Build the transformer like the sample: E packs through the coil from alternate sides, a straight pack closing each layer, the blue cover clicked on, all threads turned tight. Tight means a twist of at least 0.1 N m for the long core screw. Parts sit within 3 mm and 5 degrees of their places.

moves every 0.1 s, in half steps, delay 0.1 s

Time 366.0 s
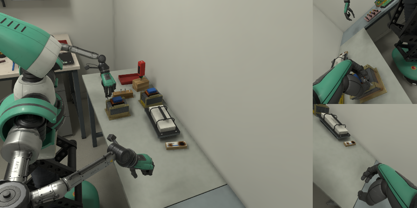C536 R499699407500600500584500554030t515525624i524569626m506570625r490540566l478539559e419643334 L438715565500600500449500586003t516462624i524444625m506445625r490459563l479461557e350642582

L501504512t499497501i500504500m500504501r500500503l500500503
L493506510
L489506504t500496500i500505500m500504500
Lt500498499i500501499m500501499
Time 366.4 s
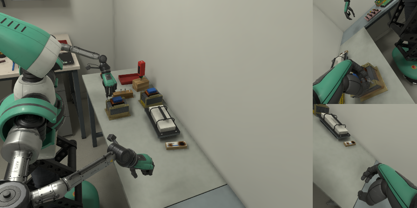C536 R499699407500600500584500554030t515525624i524569626m506570625r490540566l478539559e419643334 L437717567500600500449500586000t515460625i524447626m506449626r490459566l479461560e349642582

Lr500500499l500500499
Lt501497499i500502499m500502499r500500498l500500498
Lm500502500
L498500499
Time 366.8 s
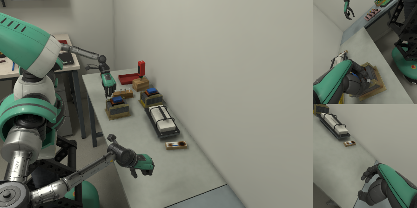C536 R499699407500600500584500554030t515525624i524569626m506570625r490540566l478539559e419643334 L437717567500600500449500586000t515459624i524447625m506449625r490459565l479461558e349642582

L495502497r500500499
L494504493i499501500
L496504489
L502504490
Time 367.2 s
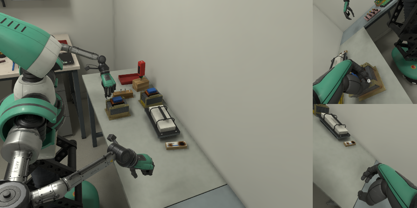C536 R499699407500600500584500554030t515525624i524569626m506570625r490540566l478539559e419643334 L437717566500600500449500586000t514459624i524448625m506449625r490459564l479461558e349642582

L508506493
L509508500
L508506506
L503504508
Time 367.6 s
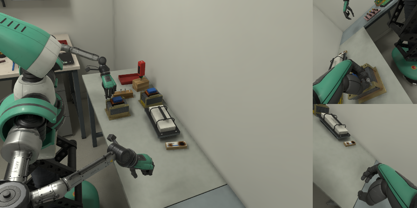C536 R499699407500600500584500554030t515525624i524569626m506570625r490540566l478539559e419643334 L438719566499600500449500586000t515459624i523448625m506449625r490459564l479461558e351643582

L498504510
L494504504
L495502496
hold
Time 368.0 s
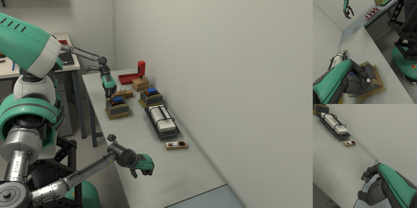C536 R499699407500600500584500554030t515525624i524569626m506570625r490540566l478539559e419643334 L438719567500600500449500586000t515459624i523448625m506449626r490459564l479461558e350643582

hold
Ll500500499
Lt501500500i500499500m500499500
Lt501505500i501494500m500493500r500500501l500500501
Lt501510500i500489500m500488500r500500502
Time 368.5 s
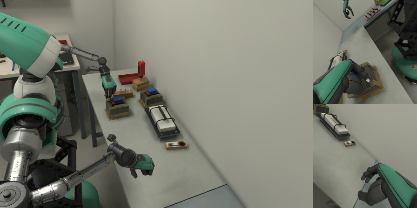C536 R499699407500600500584500554030t515525624i524569626m506570625r490540566l478539559e419643334 L438719566500600500449500586001t514461624i524445625m506445625r490459564l478461558e350643582

Lt501510500i500489500m500489500
Lt500509500r500500502l501500501
Lt500504500
Lt500501500m500498500
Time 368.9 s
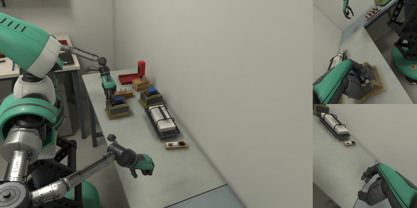C536 R499699407500600500584500554030t515525624i524569626m506570625r490540566l478539559e419643334 L437719566500600500449500586019t515471624i523436625m506437625r490460566l479461559e350643582

Lm500498500
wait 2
L498494499
L498488499
L500488500
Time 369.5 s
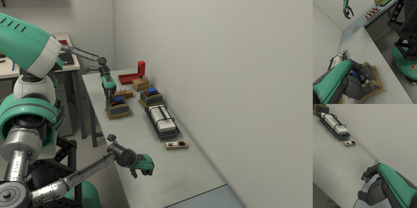C536 R499699407500600500584500554030t515525624i524569626m506570625r490540566l478539559e419643334 L437719566500600500449500586020t515471624i524436625m506436625r490460566l479461559e350643582

Lm500501500
hold
hold
L500506500t500497500i500503500m500503500
L500512500t500496500i500504500m500504500
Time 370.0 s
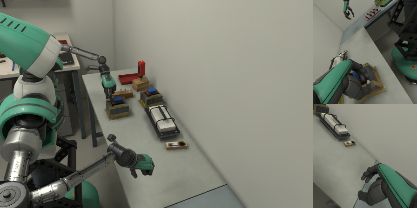C536 R499699407500600500584500554030t515525624i524569626m506570625r490540566l478539559e419643334 L437718566500600500449500586019t515470624i524436625m506437625r490460566l479461559e350643582

L504510500t500496500i500504500m500504500
L507504503t500499500i500501500m500501500
L502500505t500499500r500500498l500500499
L495498506t500501500r499500500l500500501
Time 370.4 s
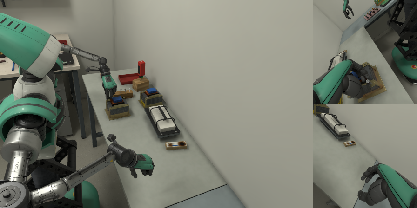C536 R499699407500600500584500554030t515525624i524569626m506570625r490540566l478539559e419643334 L438720567500600500449500586012t515467624i524440625m506440625r490459566l479461559e351643582

L488498501t500499500i500501500m500501500r500500499l500500499
L489500495r500500499
L495500491r500500498
L501500489t500499500i500501500r500500501l500500501
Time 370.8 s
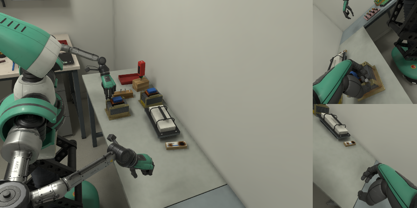C536 R499699407500600500584500554030t515525624i524569626m506570625r490540566l478539559e419643334 L436719566500600500449500586010t515466624i524440625m506441625r490460564l479461558e349642582

L506500492t500499500r500500501l500500501
L511500496m500501500r500500499l501500500
L511498505t500499500r500500501l500500501
L507498510t499500500m500500501
